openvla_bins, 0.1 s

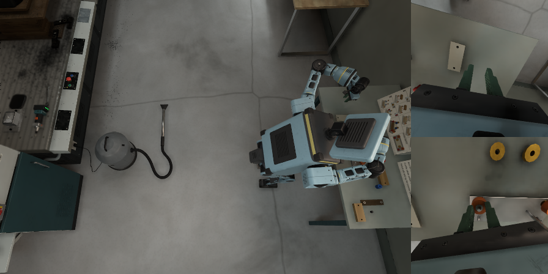R 1181 23 1817, 1 35 94, 29 90 -34, 25. L 1083 -294 1817, 2 34 94, -3 -94 34, 27. Base. Camera 1793, -2 -35 -94

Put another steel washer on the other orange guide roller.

128 127 124 128 128 128 58 128 128 128 128 128 128 62 128 128 128
